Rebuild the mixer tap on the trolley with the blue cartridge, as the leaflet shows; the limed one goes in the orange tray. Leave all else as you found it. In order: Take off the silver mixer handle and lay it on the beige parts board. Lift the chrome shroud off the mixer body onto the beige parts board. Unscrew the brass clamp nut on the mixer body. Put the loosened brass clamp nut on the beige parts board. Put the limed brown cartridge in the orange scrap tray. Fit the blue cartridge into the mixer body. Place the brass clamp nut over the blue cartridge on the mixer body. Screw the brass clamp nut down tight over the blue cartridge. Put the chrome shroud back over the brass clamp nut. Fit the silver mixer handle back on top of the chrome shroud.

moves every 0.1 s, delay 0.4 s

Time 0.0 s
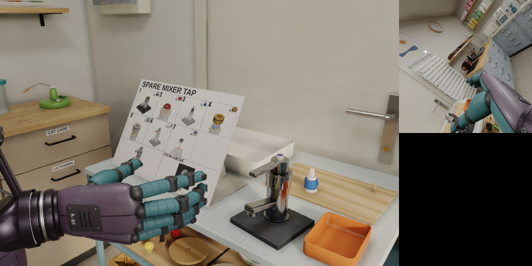C519 R488551354558501581581495442096t515488623i521606624m504606625r487607622l472604602e436468336

hold
B500496498
B501486494
B503472487
B504459481
B504449477
B504442475
B504439473
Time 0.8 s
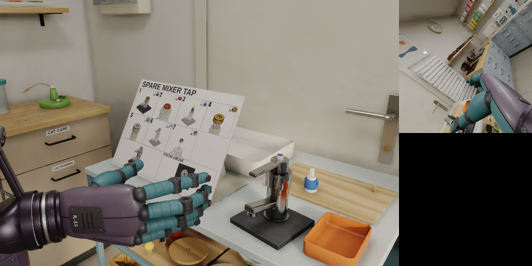C519 R491550351559501581580494441096t515488623i521606624m504606625r487607622l472604602e438468335

B504440472
B504444474
B503451478
B503461482
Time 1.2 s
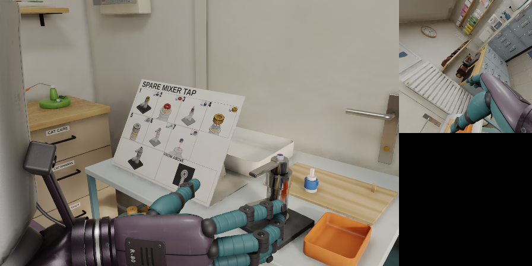C519 R513551334565501576576494435096t515488623i521606624m504606625r487607622l472604602e456468323

B502473487
B501487494
hold
hold
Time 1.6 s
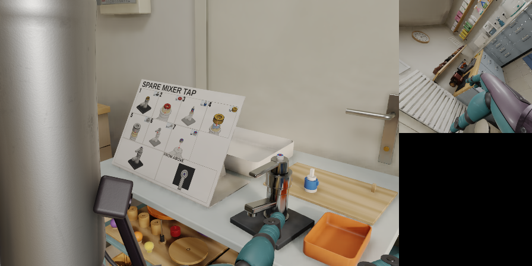C519 R533551314570501571571495430096t515488623i521606624m504606625r487607622l472604602e476468307

hold
hold
hold
hold
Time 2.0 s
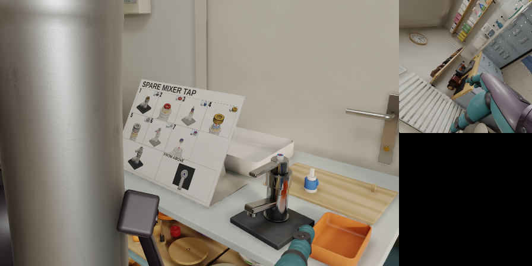C519 R536550310571501570570494429096t515488623i521606624m504606625r487607622l472604602e482468301

hold
hold
Rr500497501
Ri501500500m501500500r500476499l501488505
Ri502500500m502500500r501442481l505457504
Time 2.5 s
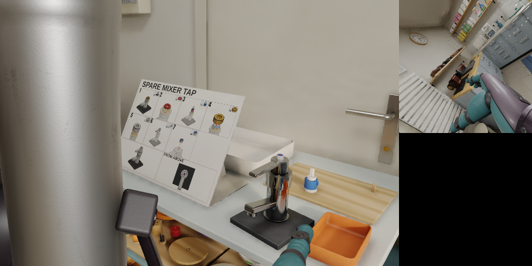C519 R537551310571501570570494429096t515488623i521606624m504606625r487607622l472604602e482468302

Ri502500500r502441455l507438480
Rr503464451l505451456
Rl503479459
Rl501498479
Rl500501492
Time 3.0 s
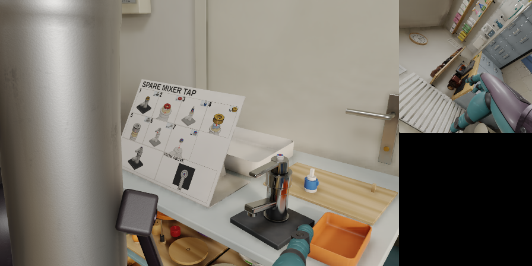C519 R537551310571501570570495429096t515488623i522605624m505606625r487576619l474587608e482468301

R500500504498499499500t500501500i500499500m500499500r500500498
R501501514492495497500r500500498l500501497
R502502528484491494500i500497501r500500496
R503503543475486491500t500502501i501499501m500498500r500500498
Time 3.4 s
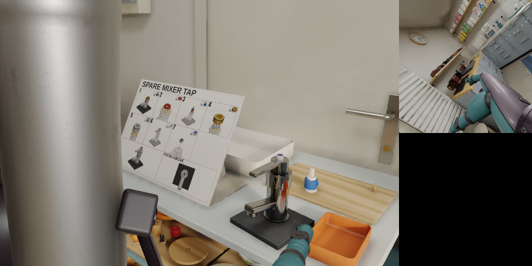C519 R537551310571501570570495429096t515488623i523606624m506606625r490540571l479538564e482468302

R504503556468482488500t500504501i501497501m500496500r500500498
R504503564464479486500
R504503568462478485500t500504501i500497500m500495500
R503503569461477485500i500501499
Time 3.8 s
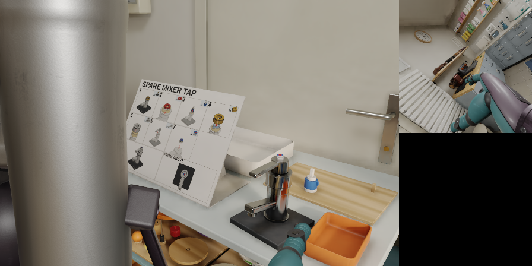C519 R537551314568505573573487433096t515489623i523604625m506605625r490540568l479539560e484469302

R503503570461477485500t500504500m500496500
R503503570460477485500
R503503571460477485500t500504500i500504498m501496500
R502503572460478485500i500505498
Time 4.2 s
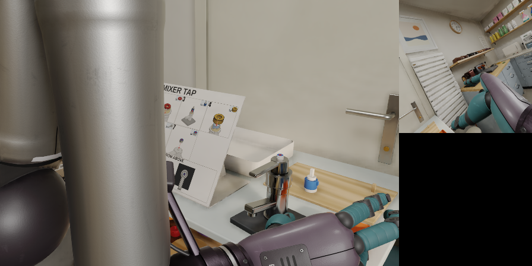C519 R538553334553526580580455461091t515493624i524597627m506601625r490540566l479539560e486468308

R502502572461478485500t500508501i500504499m500496500r500500499l500500499
R502502572461478485500t500501500i500508498m500499500r500501500l501500500
R501503572461478485500t500503499i500496498m500496500r500501500
R501503573460478485500t500501499r500500501
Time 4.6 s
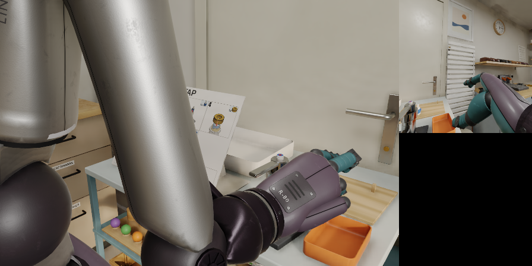C519 R538555357539554575575434508083t515498624i523595627m506597625r490540566l479539560e478464319

R501504573460478485500t500503500i501492499m500495500
R501505573460477485500t500509500i500501500m500495500r500500499
R500504568463479486500t501519499i500496501m500490499r500500497l500500498
R501503553472484489500t500502500i500496500m500498500r500500499l499500500
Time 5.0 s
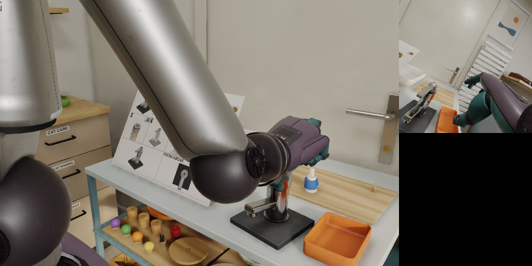C519 R539558380534577554555437555079t515501625i523598626m506593625r490541566l479539560e466461325

R501501536480489492500i500498499r500500501e518503506
R501501524486492494500i500498499l500500501
R500500520489493495500i500498500
R501501520490494495500
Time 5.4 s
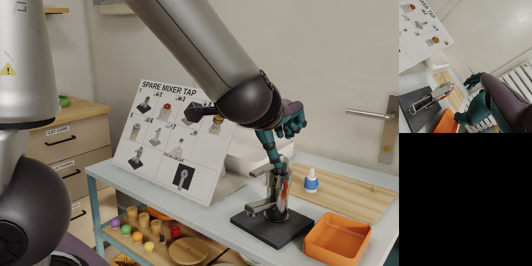C519 R539560403537589525526464589062t515512624i523592626m506586625r490540565l479539559e466461329

R501501521490494495500
R503504521489494495500t500503500i500499500m500499500
R505510523488493495500t500507500i500497500m500497500r500500498l500500498
R506513520488494495500t500501500i500499500m500499500r499500500l500499500
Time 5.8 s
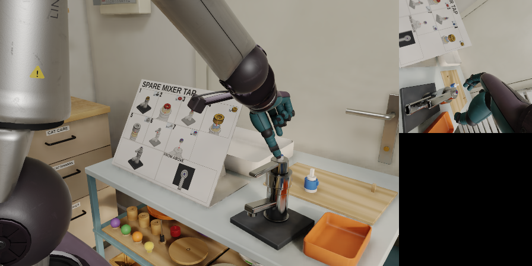C519 R539561414542590511513482597064t515508625i523587625m506586625r490540566l479539560e471462331

R505510513t500498500
R502504505496498498500r500500501l500500501
hold
hold
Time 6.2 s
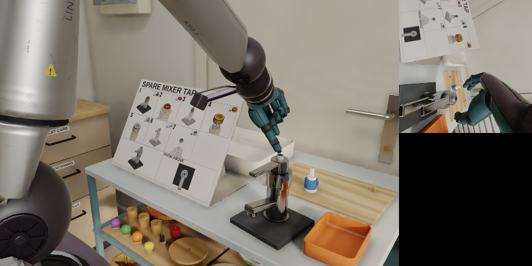C519 R540563421547588504505493600060t515510625i523585625m506585625r490540566l479539559e472463339

hold
hold
hold
hold
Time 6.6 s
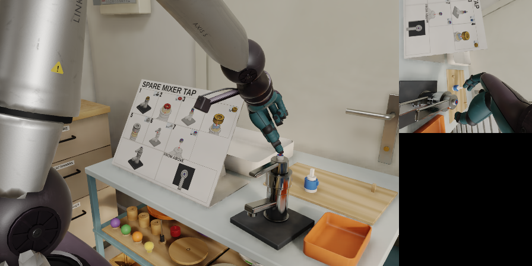C519 R542565424549587499502500600061t515509625i523585626m506585625r490540566l478539560e471465346

R500499498
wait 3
R502507498
R505515497
R506521497
R506521497500499500500
R504520498
R503518498
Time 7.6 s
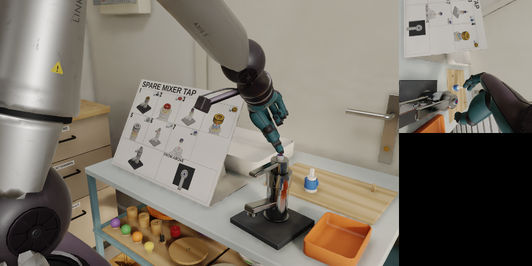C519 R542566424549587499501500600061t515509625i523585626m506585625r490540566l478539560e472465346

R501512499
hold
hold
Rt500505500i500495500m500495500
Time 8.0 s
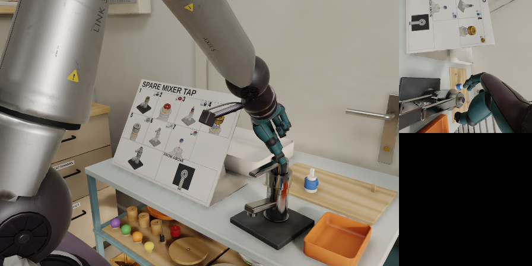C519 R544573423549587499501501600061t515509625i523585626m506585625r490540566l478539560e481467345

hold
Rm500495500
Rt500504500i500495500m500495500
Rt500504500i500495500m500495500
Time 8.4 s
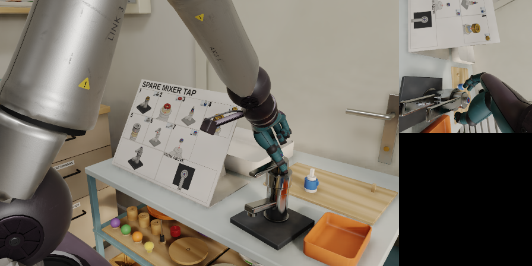C519 R544576424549587499501500600061t515509625i523585626m506585625r490540566l478539560e486468343

Rt500504500i500495500m500495500
Rt500504500i500495500m500495500
Rt500504500i500495500m500495500
Rt500504500i500494500m500495500
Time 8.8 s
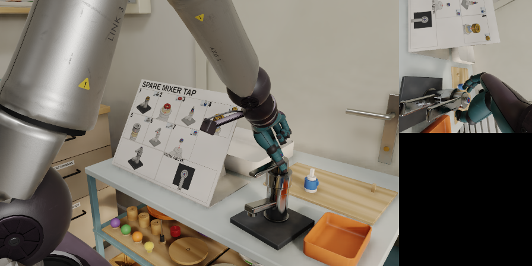C519 R544576423549587499501500600050t515514625i523579626m506579625r490540566l478539560e486469343

Rt500501500i500494500m500495500
Rt500499500i500494500m500495500
Rt500504499i500498499m500499499
Rt500510498i500498499m500498499r500500498l501500498
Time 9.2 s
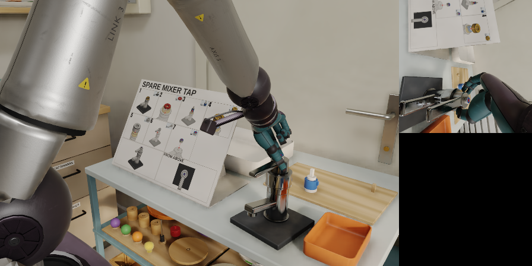C519 R544576423549587499501500600039t515518625i523573626m506572625r490540566l478539560e486469343

Rt501514497i499496498m500497498r500500497
Rt501512498r500500497l501500497
Ri499494499m500495499r500500497
Rr500500497l501500497
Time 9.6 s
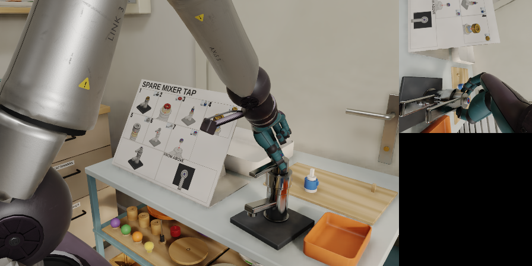C519 R544576424549587499501500600035t515519624i524569626m506569625r490540566l478539560e486469343

Rr500500497
hold
Rr500500497l500500498
hold
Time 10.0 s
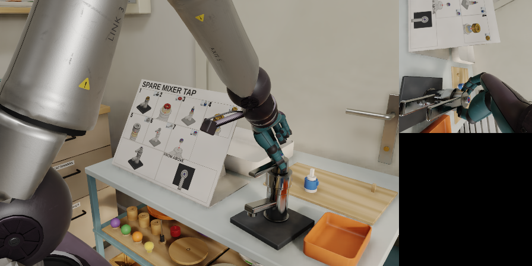C519 R544576423549587499501500600034t515521624i523569625m507569625r490540562l479539556e486469343

hold
R500490499r500501498l500501499
R501481499
R504472502
R510471506500500501500m499495498r499501499l500501499
R523479515
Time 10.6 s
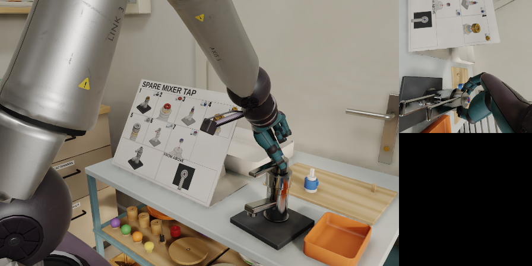C519 R544576423549587499501500600034t515521624i523569626m507569625r491540558l479539553e486469343

R536491523500499502500
R546503529499499502500r500502499l500501499
R551509532499498502500
R553512534500498502500
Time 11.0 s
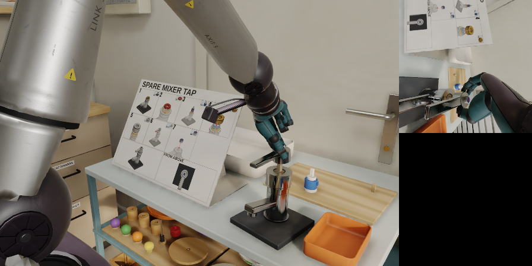C519 R545569424549587500500500600033t516521624i524569626m506569625r490541557l479540552e478466346

R553513534500498502500
R554514534500499502500
R554514534500499502500
R553514534500499502500
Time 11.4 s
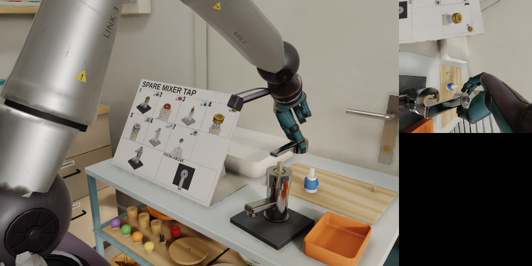C519 R559568433547588499499501600033t516520624i523569626m506569625r490543556l478542551e483472357

R552515533500498502500
R548519530
R541525526500499501500
R530531518
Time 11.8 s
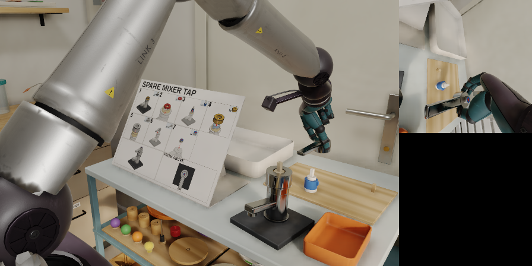C519 R576573445544590499498502600033t516520624i523569626m506569625r490543556l478542551e496485369

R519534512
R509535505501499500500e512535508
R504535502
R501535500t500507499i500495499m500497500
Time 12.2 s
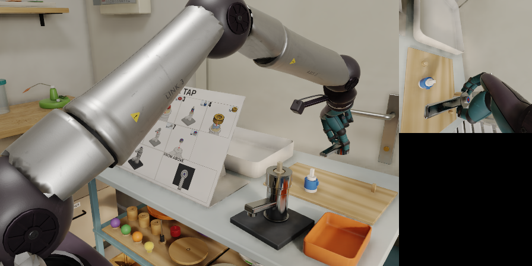C519 R593579456542591499496503600033t516520624i523569626m506569625r490543556l478542551e508505378

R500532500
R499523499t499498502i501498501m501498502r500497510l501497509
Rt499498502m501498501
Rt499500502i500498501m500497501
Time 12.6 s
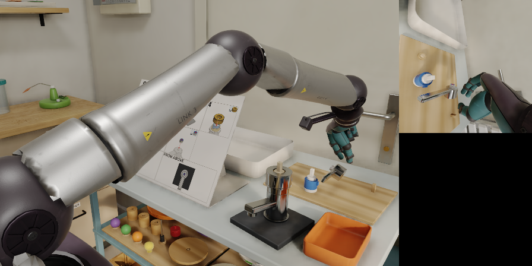C519 R598591459542591500495503600019t516530623i523564625m506564624r490543556l478542551e513518381

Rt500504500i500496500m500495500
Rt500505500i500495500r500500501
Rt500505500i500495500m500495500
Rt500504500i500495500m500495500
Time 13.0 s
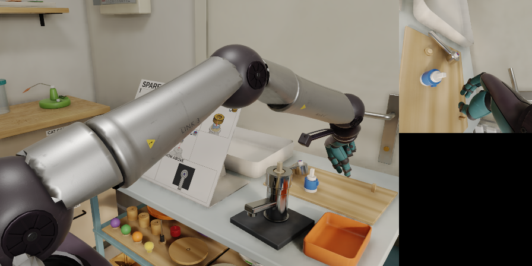C519 R598600460542591500495503600016t515531624i524561625m506562625r490540563l479539557e514523382

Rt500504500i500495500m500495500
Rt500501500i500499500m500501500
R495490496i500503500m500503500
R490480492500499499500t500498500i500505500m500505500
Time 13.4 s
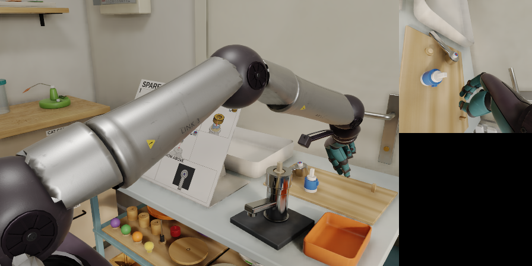C519 R598600460542591500495502600006t515535624i524556625m506557625r490540566l479539559e514523382

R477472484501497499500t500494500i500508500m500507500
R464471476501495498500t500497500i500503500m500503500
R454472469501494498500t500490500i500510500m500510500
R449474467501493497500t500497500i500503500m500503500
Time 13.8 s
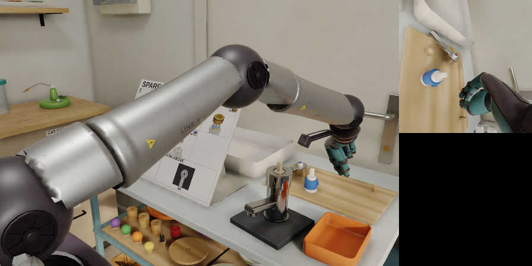C519 R598600459542591500495502600001t515538624i524554625m506555625r490540566l479539560e514522382

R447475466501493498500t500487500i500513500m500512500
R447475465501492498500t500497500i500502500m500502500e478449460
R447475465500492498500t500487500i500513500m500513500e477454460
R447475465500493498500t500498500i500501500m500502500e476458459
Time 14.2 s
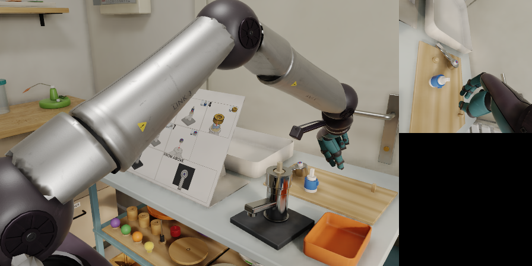C519 R588591453544590503491501600013t515533624i524561626m506561625r490540566l479539560e509504375

R447475466501493498500t500487500i500513500m500512500e475462457
R447475465501493498500t500498500i500501500m500501500
R448475465501493498500t500487500i500513500m500512500
R449476466501493498500t500498500i500501500m500501500
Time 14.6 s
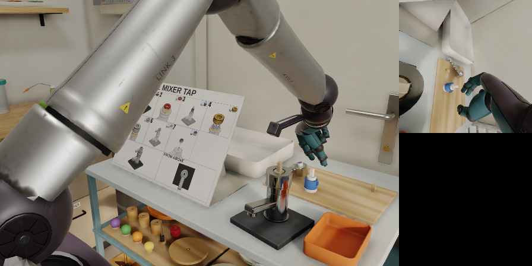C519 R571582442546588508482500598032t515523625i524570626m506571625r490540566l479539560e503486361

R458484471501494498500t500487500i500512500m500513500
R469494477500494498500t500489500i500511500m500512500
R482501485i500510499
R492502492500498500500
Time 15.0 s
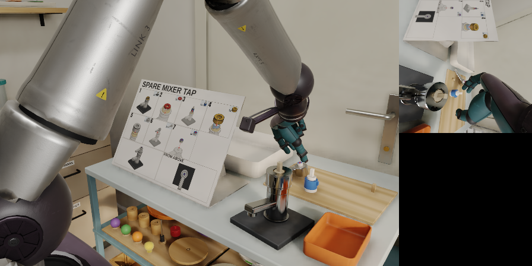C519 R554574431548587513474500597050t515514625i524579626m506579626r490540566l479539560e494473346

hold
Ri500501500
hold
hold
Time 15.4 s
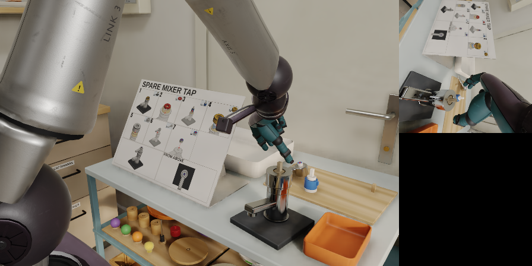C519 R542571423550585516468500595077t515501625i524593626m507594626r490540566l479539560e487468336

R502508500
R504518501
R506525501
R506525501e529515498
R504523500e527515496
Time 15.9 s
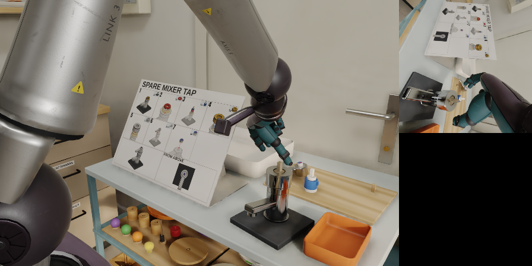C519 R542571422549585517468500595080t515500625i524594625m507595626r490540566l479539560e487468336

R502520500e525515495
R501514500e519511495
Re511507497
R500502499
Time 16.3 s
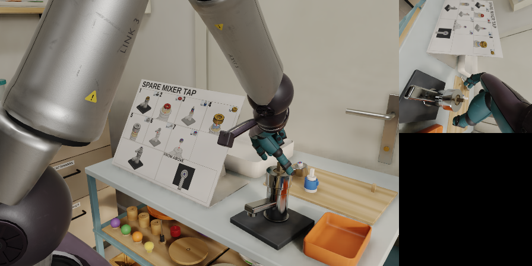C519 R543578423549586517468500595080t515500625i524594625m506595626r490540566l479539560e495471336

Rt500503500i500495500m500495500
hold
Ri500495500m500495500
Rt500503500i500495500m500495500
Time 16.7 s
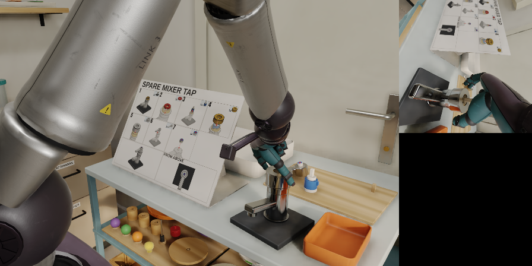C519 R544583423549586517468500595080t515500625i524594625m506595626r490540566l479539560e501475334

Ri500495500m500495500
Rt500503500i500495500m500495500
Rt500503500i500495500m500495500
Ri500495500m500495500
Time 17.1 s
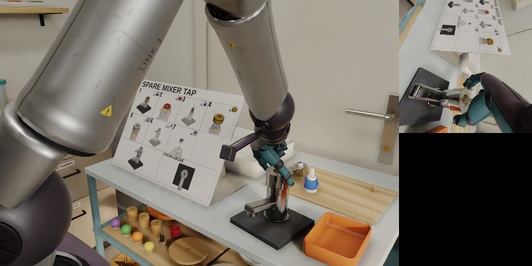C519 R544583423549585517468500595072t515502625i524589625m506590626r490540566l479539560e502475334

Rt500503500i500495500m500495500
Rt500503500i500495500m500495500
Ri499500500m500494500
Rt500503500i500501500m500499500
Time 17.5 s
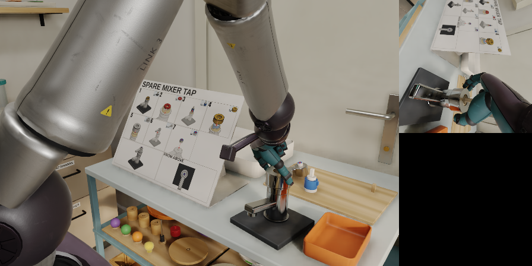C519 R544583423549586517468500595063t515506625i524583625m506584626r490540566l479539560e502476334

Rt500503500i500501500
Rt500499500i500499500m500498499
Rt500503500i500497500m500495499r500500499l500500499
Rt501508499i499495499m500493498r500500497l500500498
